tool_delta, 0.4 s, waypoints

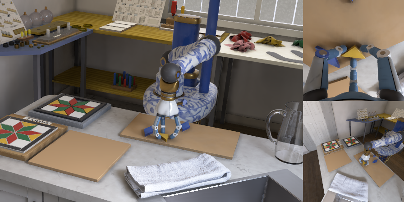R 107 760 1613, 0 100 0, 18 0 -98, 40, tips 0 -28 147, 25 14 147, -24 14 147. Base. Camera 789, 3 36 93, 100 -7 0

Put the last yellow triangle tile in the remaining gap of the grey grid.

R500500500500500500488t500505500i495497500m505497500 B500500500
